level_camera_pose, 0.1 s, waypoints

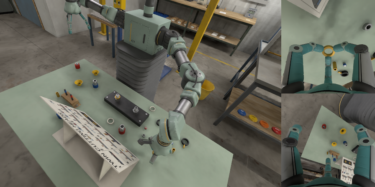R -389 374 941, 0 100 0, 80 0 -60, 142, tips 0 -82 147, 71 41 147, -71 41 147. L 161 647 238, 0 100 0, -48 0 88, 27, tips 0 23 132, 19 -10 132, -18 -10 131. Base. Camera 685, 10 71 70, 99 -13 0
R403594485500600500580500440142t500500500i500500500m500500500 L540662310500600500452500588027t500500500i500500500m500500500 B500500500

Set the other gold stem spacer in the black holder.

L538660315500600500452500588013t500493496i490506494m509505495
